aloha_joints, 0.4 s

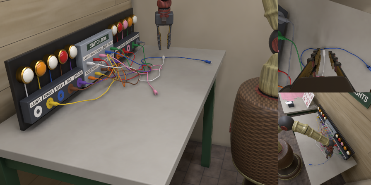R joints 31 24 23 77 -7 49 44, 607 -372 877, 5 -13 -99, -95 -33 -1, 30. Torso joints 97. Base. Camera 127 1161 1331, 35 -84 -42, -93 -37 -4
[0.539, 0.420, 0.409, 1.336, -0.115, 0.861, 0.771, 0.22, 0.097, 0.000, 0.000, 0.000]

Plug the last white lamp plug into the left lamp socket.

[0.517, 0.435, 0.456, 1.369, -0.127, 0.770, 0.801, 0.22, 0.097, 0.000, 0.000, 0.000]
